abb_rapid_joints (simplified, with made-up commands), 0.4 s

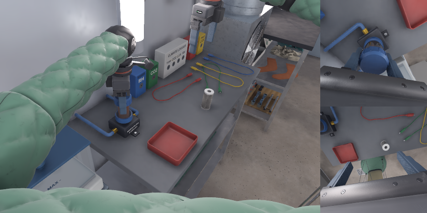R joints 88 46 -74 123 -84 103 -103, 625 -144 280, 0 0 -100, 0 -100 0, 110. L joints 87 37 -93 105 86 -86 -68, 756 90 108, 0 0 -100, -69 73 0, 55. Torso joints 652. Base. Camera 355 485 562, 42 -65 -64, -81 -58 6
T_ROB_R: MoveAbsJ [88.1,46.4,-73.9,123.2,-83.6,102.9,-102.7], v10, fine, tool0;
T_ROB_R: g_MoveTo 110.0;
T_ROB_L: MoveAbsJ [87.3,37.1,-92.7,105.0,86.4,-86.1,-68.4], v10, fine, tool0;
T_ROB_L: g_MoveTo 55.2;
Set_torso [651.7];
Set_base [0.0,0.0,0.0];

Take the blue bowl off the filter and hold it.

T_ROB_R: MoveAbsJ [87.9,46.4,-74.0,123.3,-83.7,102.9,-102.6], v10, fine, tool0;
T_ROB_L: MoveAbsJ [86.5,37.2,-91.4,105.1,86.0,-87.1,-16.5], v20, fine, tool0;
T_ROB_L: g_MoveTo 44.6;
Set_torso [653.2];
